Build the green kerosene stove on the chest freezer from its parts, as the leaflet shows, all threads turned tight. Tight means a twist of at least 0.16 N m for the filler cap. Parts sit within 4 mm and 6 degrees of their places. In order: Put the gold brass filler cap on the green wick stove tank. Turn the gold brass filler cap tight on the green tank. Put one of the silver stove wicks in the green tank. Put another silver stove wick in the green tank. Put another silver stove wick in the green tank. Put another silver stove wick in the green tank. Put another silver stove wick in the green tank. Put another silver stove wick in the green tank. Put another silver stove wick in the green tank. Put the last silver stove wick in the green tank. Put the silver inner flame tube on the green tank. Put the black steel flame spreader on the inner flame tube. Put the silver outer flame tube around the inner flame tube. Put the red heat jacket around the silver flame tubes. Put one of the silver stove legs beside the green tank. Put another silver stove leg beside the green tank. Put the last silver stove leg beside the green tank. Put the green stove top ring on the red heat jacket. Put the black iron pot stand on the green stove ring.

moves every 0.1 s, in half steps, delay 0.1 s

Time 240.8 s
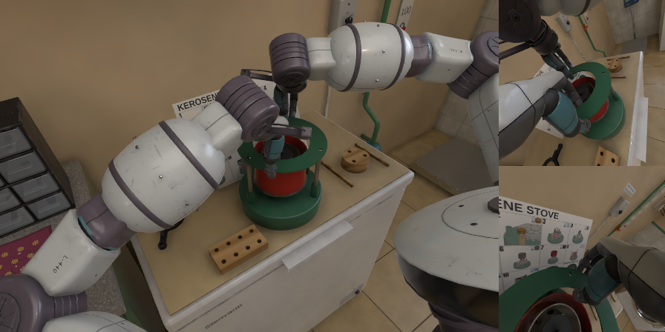C541 R524622435501600502525498597038t521525653i534583655m509583654e631580412 L511622386501600503475503403021t522468653i522410654m508444578e419611294

R500516500 L500514500
R500518500 L500516500
R500516500 L500516500
R500512500 L500512500
R500508500 L500508498
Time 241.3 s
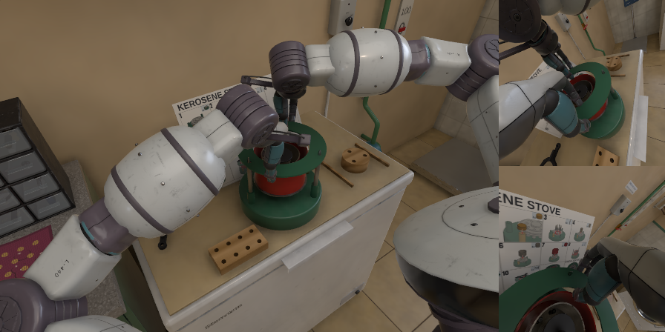C541 R524626435501600502525498597038t521525653i534583655m509583654e631582413 L511626386501600502475503403021t522468653i522410654m508444578e418613294

L500504498
L500504500
L500504502498500500500
hold
L500502500
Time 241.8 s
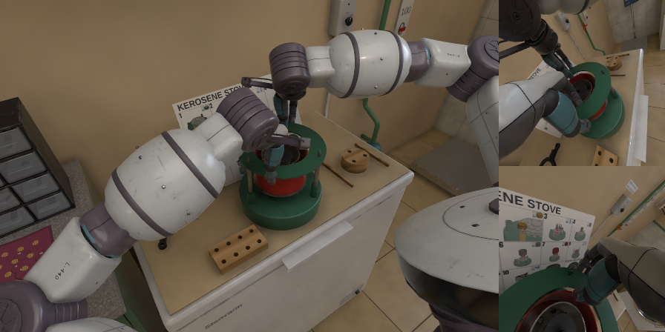C541 R524626435500600502525498597038t521525653i534583655m509583654e631583413 L511627385501600503475503403020t522468653i522410654m508444578e418614294

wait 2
Rt501507499i500497499m500498499 Lt500495499i500505499
Rt501500500i500499500m500499500 Lt500501500i500501500
R500502500t500499500i500501500m500501500 L500500500i500499500
Lt500501500
R500500500t500499500i500501500m500501500 Lt500501500i500499500
Ri500501500m500501500 Lt500501500i500499500
Rt500495500i500505500m500505500 Lt500505500i500495500m500500501
Rt500492500i500511500m500511500 Lt500509500i500493500m500501506
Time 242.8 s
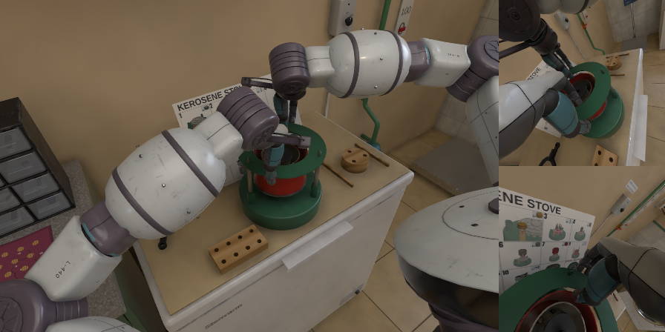C541 R524626435500600502525498597042t521523653i534585655m509585655e631583413 L511627385501600502475502403024t522470653i522407654m508444578e418614294

Rt501491500i500510500 Lt500509500i500495500m500500507
Rt501496500 Li500499500m500500507
Rt500501500 Li500502500m500500507
R500492500t500504500 L500490500t500504500i500499500m500501506
R500478500t500504500 L500476500i500499500m500501505
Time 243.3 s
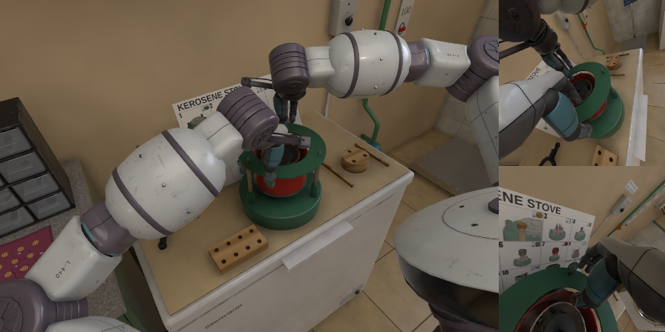C541 R524626435501600502525498597060t522515653i534596655m509596655e631583413 L511627385501600502475502403036t521479653i522402654m508444588e418614294

R502458500500498500500t500503500e505478491 L500456500
R506440499500494500500e508470487 L498436500500498500500
R518426500500484500500e526474486 L479426497502494500500
R532424498500472500500e553484487 L447430493502490500500
R544428500500464500500e571492487 L416452489502488500500
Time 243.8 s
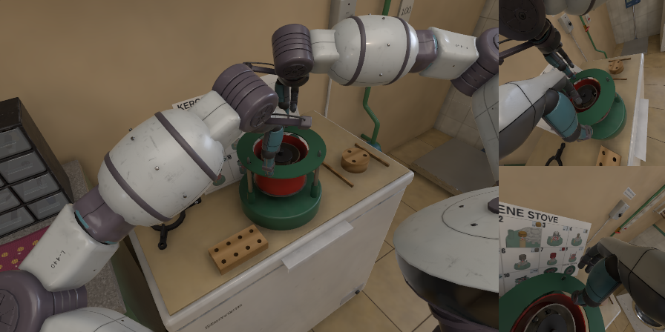C541 R525615435501600502520498598056t522519653i534596655m509596655e633578411 L510615385501600502477503403039t522483653i522401654m508445592e420608295

R548436498500462500500e577498486 L397486487500488500500e474508429
R556444499498462500500e583506485 L392518488500490500500e473526421
R564452500498462500500e591514484 L394542490502490502500e471536419
R577462500498462500500e598522481 L402560489502488502500e477544420
R587474499498460500500e600536481 L410570490500488502500e482544422
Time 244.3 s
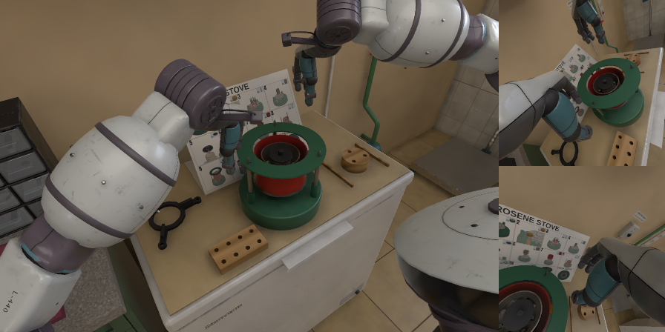C541 R538599434500600502488498599056t522519653i534596655m509596655e653578408 L486613382501600504486504401039t521483653i522401654m508445592e414611277

R593486498498460500500e599562487 L416576489500488500500e486542423
R596498497498462500500e597572485 L418580491502490500500
R597508499496462501500e598566475 L418582493502490500500
R598512497496462499500e602556462 L418582491502490500500
R596514497498462500500 L420580488502490500500
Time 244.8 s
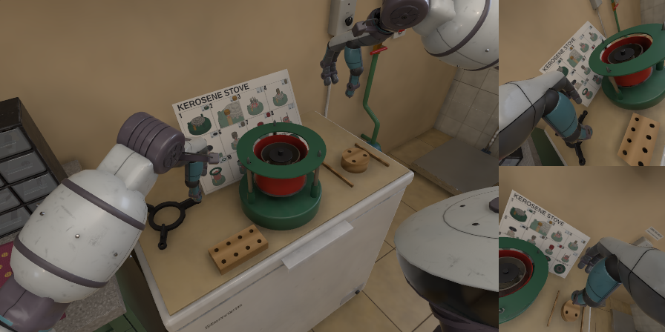C541 R561596434500600502455498590056t522519653i534596655m509596655e678591403 L464632380501600505496505400039t521483653i522401654m508445592e410622258

R595516498498462500500 L418582489502490502500
R584518497496464501500 L418582491500488502500
R568518499496470499500 L418582493500488500500
R550516499496478499500 L426574492502490500500
R532510500498486500500 L436564492502492500500
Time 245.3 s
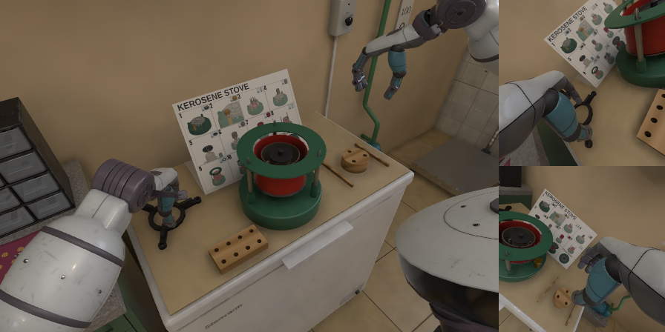C541 R583600433500600501430499571056t522519653i534596655m509596655e698604392 L444653377500600506505506400039t521483653i522401654m508445592e410629243

R518504500498492500500 L453546494502494502500e502504471
Re505500495 L471530496
L486514498
L494504501
hold
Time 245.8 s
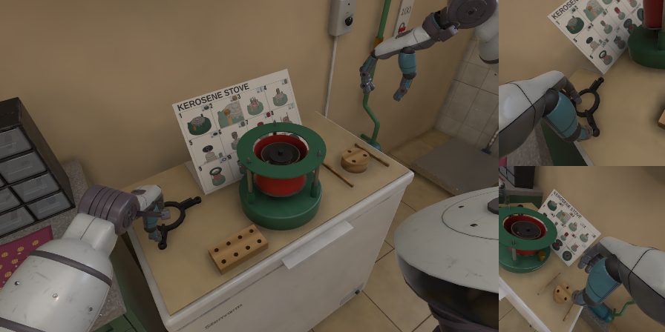C541 R588601433500600500425500566056t522519653i534596655m509596655e702606390 L433663376500600507509507401039t521483653i522401654m508445592e411631236

hold
L500500500
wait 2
L498512500500498500500
L496526503
L498542502
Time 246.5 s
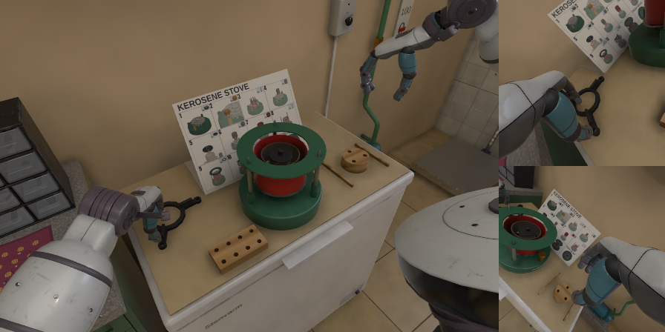C541 R588601433500600500425500566056t522519653i534596655m509596655e702606390 L433665376499600507510507401039t521483653i522401654m508445592e411631236

L500548500
L500542498
L500528500
L500514500
hold
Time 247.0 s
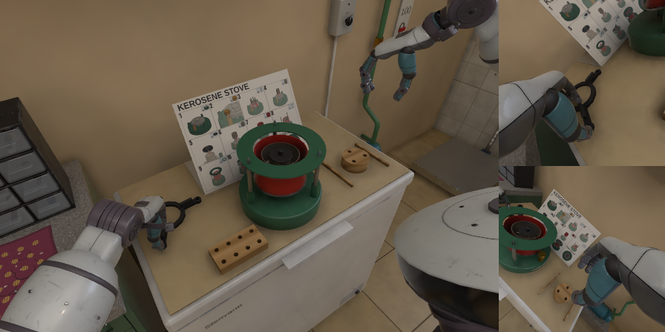C541 R588601433500600500425500566056t522519653i534596655m509596655e702606390 L432674376499600507510507401039t521483653i522401654m508445592e411633235

hold
Lt501501501
hold
hold
Lt500497500i500503500
Lt500496500i500505500
Lt500496500
Lt500496500i500499500
hold
hold
Lt501496500
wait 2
Lt501493500i501507500
Lt502479497i503521498m500500497
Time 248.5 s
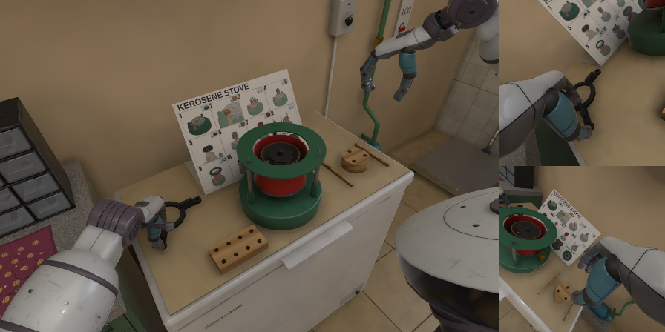C541 R588601433500600500425500566056t522519653i534596655m509596655e702606390 L432674376499600506510506401037t521481653i521401654m508445592e411633235

Lt503467492i504533493m500501496
Lt503465491i504535492m500500496
Lt503463490i505536491m500500496
Lt504462490m500500496
Lm500500496
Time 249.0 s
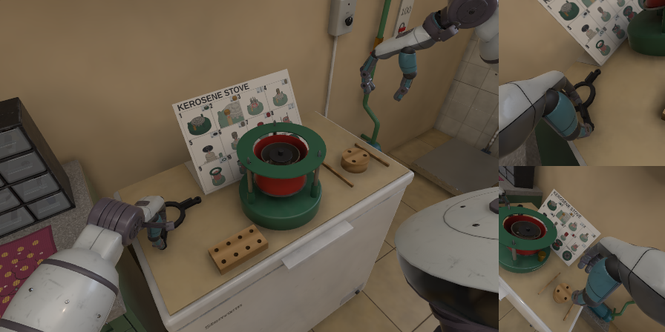C541 R588601433500600500425500566056t522519653i534596655m509596655e702606390 L432674376499600506510506401032t521478653i521405654m508446588e411633236

Lm500500496
L500504500
L500490500502502500500m500500496
L502468502502504500500
L508426503504512499500
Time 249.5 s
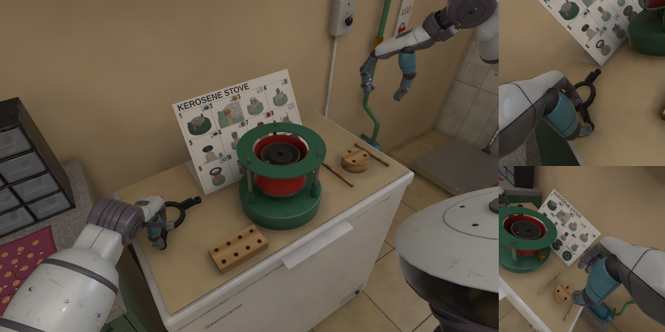C541 R588601433500600500425500566056t522519653i534596655m509596655e702606390 L432673376500600505510505401032t521478653i522405655m508446582e411633236

L515390506504522501500m500499498
L521368505504528501500e496472529
L523370507502530500500e496466531
L519372508502530500500
L519374508502530500500
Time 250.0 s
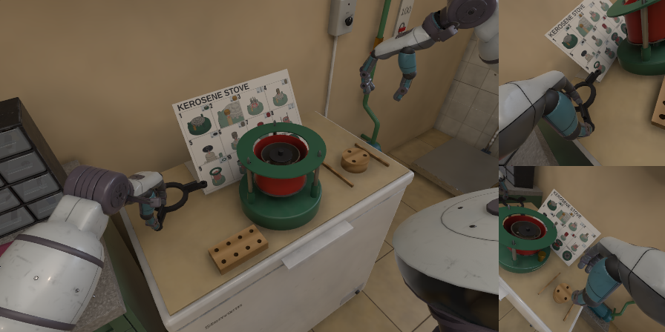C541 R588601433500600500425500566056t522519653i534596655m509596655e702606390 L435653377500600506495506400033t521478654i522405655m508445578e410628242

L523378507502528500500
L527378508504530499500
L542384515504532497500e502462562
L559394518502536498500
L582416525502536500500
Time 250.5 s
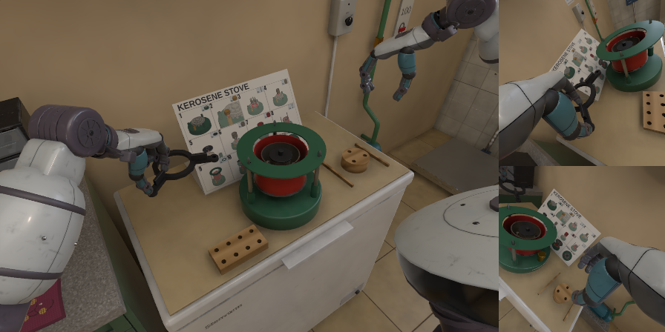C541 R588602433500600500425500566056t522519653i534596655m509596655e702605390 L442621379502600505467506406033t521478654i522405655m508445578e410621256

R502500500 L599442531502534500500
L610470536502532498500e515484583
L614486537502530498500e516488579
L616500535502528498500e518496576
L616508535502528498500e520504578
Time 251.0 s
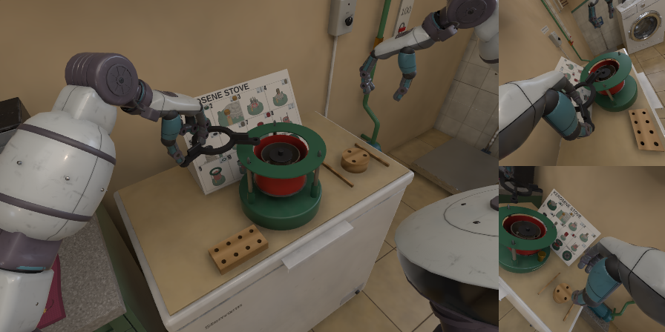C541 R588601433500600500425500566056t522519653i534596655m509596655e702605390 L466608388503600504441505419033t521478654i522405655m508445578e414614277

L614510537504528497500e525504579
L609514534502528498500e526508577
L594514528501524496500e525512567
L576512522501520496500e521508552
L550508516503512496500
